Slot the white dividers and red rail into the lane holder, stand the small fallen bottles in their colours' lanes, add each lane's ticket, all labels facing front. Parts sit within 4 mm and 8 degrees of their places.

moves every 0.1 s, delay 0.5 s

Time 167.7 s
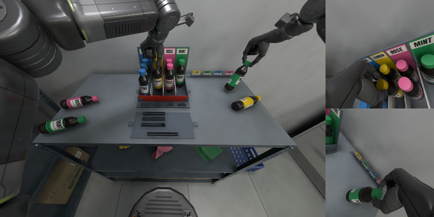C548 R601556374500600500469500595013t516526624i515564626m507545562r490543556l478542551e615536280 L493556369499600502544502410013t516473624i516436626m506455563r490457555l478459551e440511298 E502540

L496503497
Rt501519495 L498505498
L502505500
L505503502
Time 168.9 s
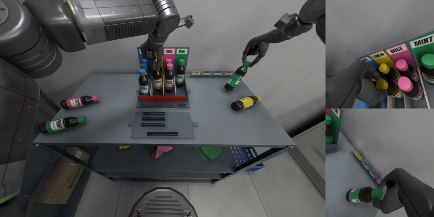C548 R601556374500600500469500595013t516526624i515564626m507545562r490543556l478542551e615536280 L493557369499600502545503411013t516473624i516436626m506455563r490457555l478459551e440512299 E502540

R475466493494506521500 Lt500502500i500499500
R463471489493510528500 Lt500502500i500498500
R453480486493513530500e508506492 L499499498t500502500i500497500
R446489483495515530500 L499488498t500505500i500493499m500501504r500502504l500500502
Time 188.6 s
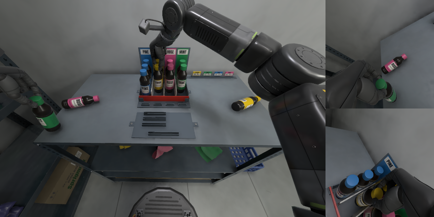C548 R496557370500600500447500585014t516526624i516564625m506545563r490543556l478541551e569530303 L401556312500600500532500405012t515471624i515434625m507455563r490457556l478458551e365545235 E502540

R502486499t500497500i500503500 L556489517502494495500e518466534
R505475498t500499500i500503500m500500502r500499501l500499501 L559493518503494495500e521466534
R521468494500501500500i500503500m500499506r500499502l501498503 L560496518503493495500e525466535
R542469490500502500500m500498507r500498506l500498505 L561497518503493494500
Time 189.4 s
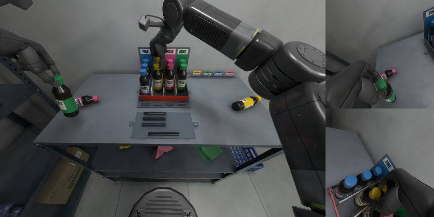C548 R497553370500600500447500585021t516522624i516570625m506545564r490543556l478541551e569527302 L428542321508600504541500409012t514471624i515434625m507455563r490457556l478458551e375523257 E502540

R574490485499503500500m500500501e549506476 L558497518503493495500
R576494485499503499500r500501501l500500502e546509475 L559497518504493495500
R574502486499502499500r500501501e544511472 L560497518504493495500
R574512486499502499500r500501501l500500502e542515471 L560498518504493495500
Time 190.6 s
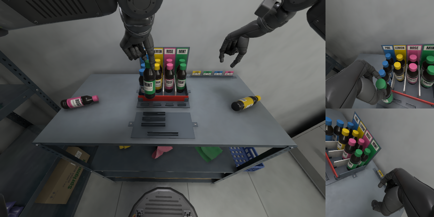C548 R573551356500600498455502589022t515521624i515572625m506543574r490540566l479539559e621536273 L495540343523595520565500424012t514471624i515434625m507455563r490457556l478458551e428503291 E502540

R552533490499502500500 L518498505
R539525491
R522513495500501499500 L499498499
hold
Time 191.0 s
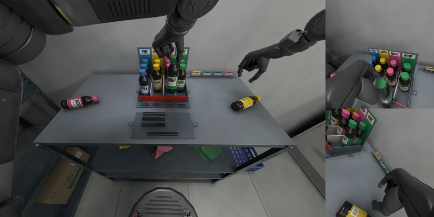C548 R597566352501600497459503591022t515521624i515572625m506543574r490541566l479539559e630544261 L517540351527593527571500429012t514471624i515434625m507455563r490457556l478458551e450504294 E502540

hold
R499498499
hold
hold
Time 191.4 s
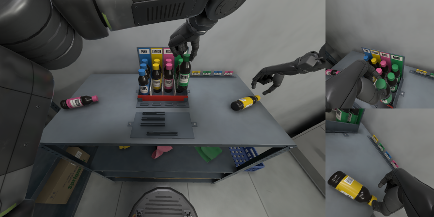C548 R614577349500600496460504592022t515521624i515572625m506543574r490541566l479539559e632547255 L524540353527592529573500431012t514471624i515434625m507455563r490457556l478458551e454505295 E502540

L498498498
R497497499 L496498499t503483495
L496498499
hold
R498498499
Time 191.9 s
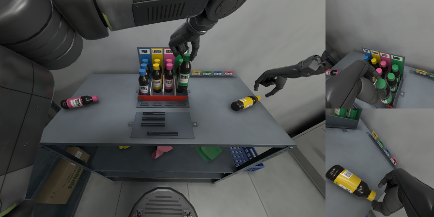C548 R617578349501600496461504592022t515521624i515572625m506543574r490541566l479539559e633548254 L524540353528592529573500431012t514471624i515434625m507455563r490457556l478458551e455505295 E502540

hold
hold
R498505499t500499500i500501500 L499499499501498500500
R498513498 L499499500502497499500
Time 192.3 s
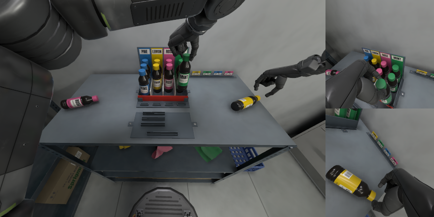C548 R616578349501600496461504592022t515521624i515572625m506543574r490541566l479539559e633548254 L523540353528592529573500431012t514471624i515434625m507455563r490457556l478458551e454505295 E502540

R499520498 L499500500503495499500
R500520498 L499501501503495499500
R499517499 L499505501503495499500
R499512499 L499508502502496499500e504509505
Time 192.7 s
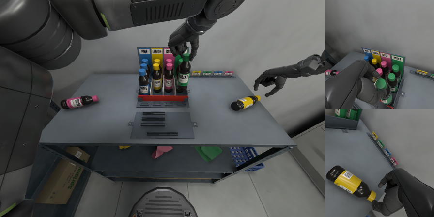C548 R616578349501600496461504592022t515521624i515572625m506543574r490541566l479539559e633548254 L523540353528592529573500431012t515471624i515434625m507455563r490457556l478458551e454505295 E502540

R499506499 L499511502e504513508
L499510502501499500500e503514508
L498507501
hold
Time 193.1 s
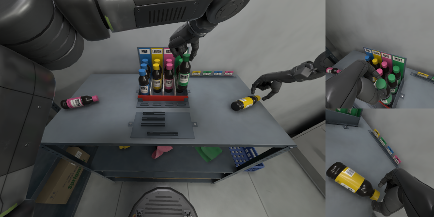C548 R616585348501600496461504592023t515520624i515573625m506543574r490541566l479539559e633550253 L524541354527590534577502436012t515471624i515434625m507455563r490457556l478458551e456506295 E502540

hold
L499497498
hold
hold
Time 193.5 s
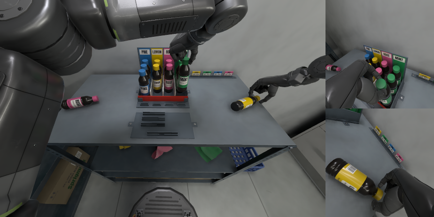C548 R616588349501600496461504592023t515520624i515573625m506543574r490541566l479539559e633551253 L524545355526590536578502438012t515471624i515434625m507455563r490457556l478458551e456509297 E502540

hold
R499499499
hold
R499499499
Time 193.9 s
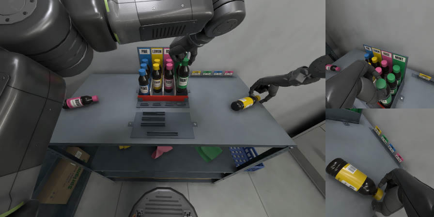C548 R616588348501600497461504592023t515520624i515573625m506543574r490541566l479539559e633550253 L524545355526589537579503438012t515471624i515434625m507455563r490457556l478458551e456510297 E502540

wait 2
R498499499t500505500i500495500 L499503499499500501500
L499508500498500501500
R499500499i500495500 L499516501498500502500
Rt500504500i500495500 L499520501498500501500
R499499499i500495500 L499520500
Rt500503500i500495500 L498515499499500500500
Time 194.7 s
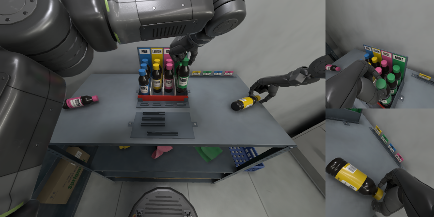C548 R616588348501600496461504592022t515521624i515573625m506543574r490541566l479539559e633551253 L524546355526590536578503438012t515471624i515434625m507455563r490457556l478458551e456510297 E502540

Ri500496499 L498508499
R499498499t501509498i501491497m500500498r500500498l500500498
Rt502515496i503485495m500500497r500500497
Rt502517495i503484495m500500497l501500497
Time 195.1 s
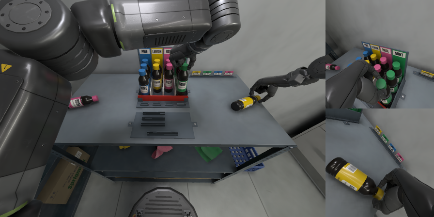C548 R616589348501600496461504592015t515526624i515567626m506543574r490541566l479539559e633551252 L524553356524591534578502438012t515471624i515434625m507455563r490457556l478458551e457514299 E502540

Rt501518495i502484495m500500497r500500497
Rt501517495m500500497r500500497l501501498
Rm500500497l501500498
Rm500500497r500500497l500500498
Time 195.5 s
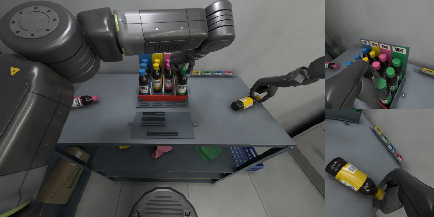C548 R616589348501600496461504592013t515526624i515565625m506544572r490541564l478539558e633551252 L524555356524591533578502438012t515471624i515434625m507455563r490457556l478458551e457515300 E502540

hold
R499497499m500500497r499500497l500500498
hold
Rm500500497r500501498l500501498
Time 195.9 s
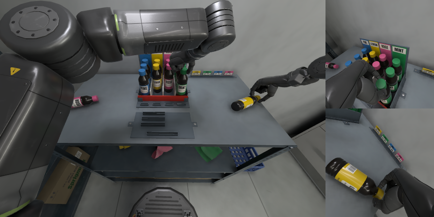C548 R616589348501600496461504592012t515527624i515565625m507544569r491540561l479540556e633551252 L524555356524591533578502438012t515471624i515434625m507455563r490457556l478458551e457515300 E502540

hold
hold
R498492498501500500500m500501499r499501499l500501499 L499499500500501500500
R497484498 L499500500
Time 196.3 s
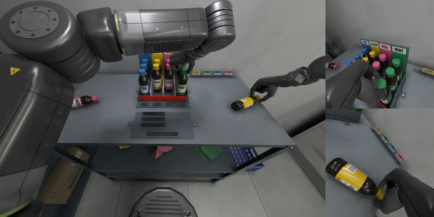C548 R616588348501600496461504592012t515527624i515565625m507544565r490540558l479540553e633551253 L524555356524591533578502438012t515471624i515434625m507455563r490457556l478458551e457515300 E502540

R494472497502501500500 L498501501500502500500
R492464496r500502499 L498501500
R488456494502500501500 L498503500e499509504
R485454492 L499505499e500512505
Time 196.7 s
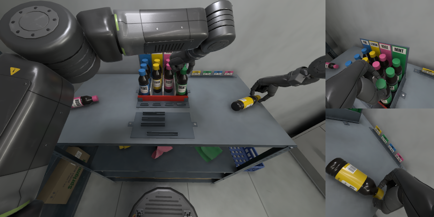C548 R616588348501600496461504592012t515527624i515565625m507544564r491541557l479541552e633551253 L524555356524591533578502438012t515471624i515434625m507455563r490457556l478458551e456515300 E502540

R480455491
R477459490501500500500 L499501499
R475464489
R475470489
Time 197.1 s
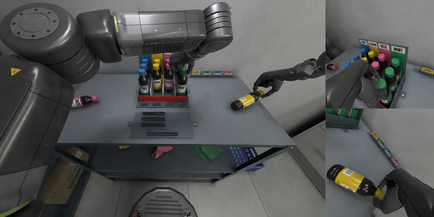C548 R614577347501600499461502592013t515527624i515565625m507545563r490543556l478541551e633548253 L524557357525591533577502436012t515471624i515434625m507455563r490457556l478458551e456516300 E502540

R479479491e499491501
R484486493
R491492496
hold
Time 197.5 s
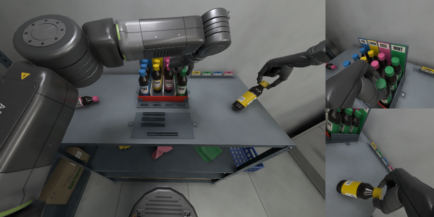C548 R606562345500600500461500592013t515527624i515565625m507545563r490543556l478541551e633545254 L524558357525591533577502436012t515471624i515434625m507455563r490457556l478458551e456519302 E502540

hold
hold
R497489498 L499501499t501492498i502509498
R493479497499501502500 Lt500501500i500501500
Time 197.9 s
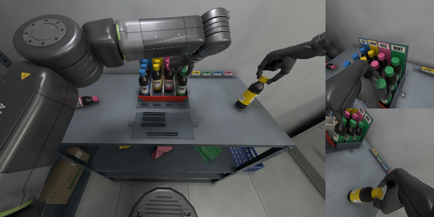C548 R600556342500600500461500592013t515527624i515565625m507545563r490543556l478541551e632542255 L524558357525591533577502436012t515471624i515434625m507455563r490457556l478458551e456519302 E502540

R484468496498503506500 Li500499500
R474465495496506511500 Lt500501500i500498500
R460469492495509514500 Lt500501500i500498500
R450478489495511516500 L499498499t500502500i500497500
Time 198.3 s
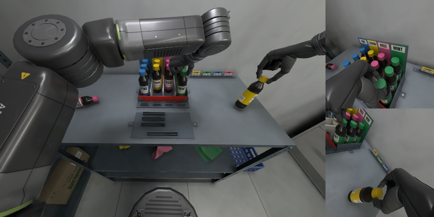C548 R600556342500600500461500592013t515527624i515565625m507545563r490543556l478541551e632542255 L524558357525591533577502436012t515472624i515434625m507455563r490457556l478458551e456519302 E502540

R442487487495512516500 L498487499t500506500i500496500m500501504r500501504l500500502
R439492486496512517500e498498505 L495476498500501500500i500497500m500501506l500501503
R438495487497513517500e498497505 L478471497499503501500t500503500r500502507l501503504
R438495488497513517500e498498505 L458475496497506503500m499500506l501502505
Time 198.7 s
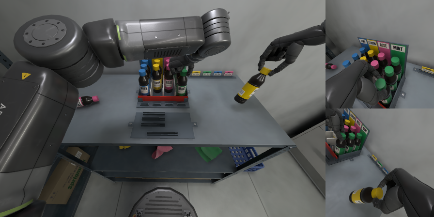C548 R591545340489599496467500595013t515527624i515565625m507545563r490543556l478541551e630538259 L524558357525591533577502436015t515474624i515431625m507455563r490457556l478458551e456519302 E502540

R437497490498513517500e494497510 L439483496496508504500m499500505r500500504l500500503
R436497492498513517500e493496513 L429492496495509505500m500500505r500500502l500500503
R437498494499513517500 L426498495494510506500m500500502r500500502
R437498496500513516500 L427500495494510506500m500500502l501501502
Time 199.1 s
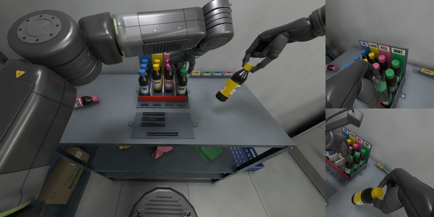C548 R569541336468594495483500598013t515527624i515565625m507545563r490543556l478541551e629537261 L522552357525591532576502435022t515479624i515428625m507456568r490458560l478460554e454516301 E502540

R437499498501514512500 L428503495495510506500r500500502e435507482
R436499499500514507500 L428508495495510506500r500501501l500500501e437510478
R434497501500514500500 L428514495496510507500e441514476
R433497503499513494500 L429521494495510507500e445520475
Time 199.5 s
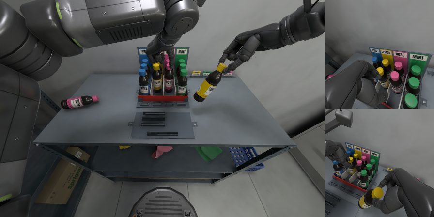C548 R548540333450587499497500600013t514527624i515565625m507545563r490543556l478541551e627536264 L501548355523594525570503428022t515479624i515427625m506456573r490459564l478461558e437514300 E502540

R435497510498514491500 L431527495496510507500e448522472
R440497518497515490500 L433530495496510507500
R453497530497516490500 L436532495497510507500
R466497539497515490500 L437534495497510508500
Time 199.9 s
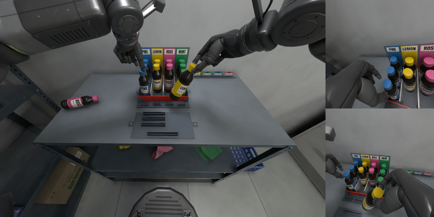C548 R521540333441580510517500599013t514527624i515565625m507545563r490543556l478541551e615530278 L471551353517597515558503419022t515479624i515427625m506456574r490460566l479461559e407518291 E502540

R482498541497513492500e449488512 L438535495497510508500
R493498534498509495500e464493507 L441533495497510508500
R501498521499505497500 L449528495498508506500
R503497508 L461521496499506505500
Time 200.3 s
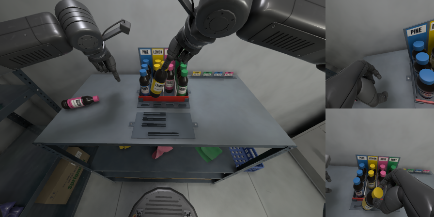C548 R500540340454587517535501594013t514527624i515565625m507545563r490543556l478541551e589517292 L446562352510599509546503412022t515479624i515427625m506456574r490460566l478461559e389527280 E502540

L478511497500504503500
L491504498
hold
R501499499
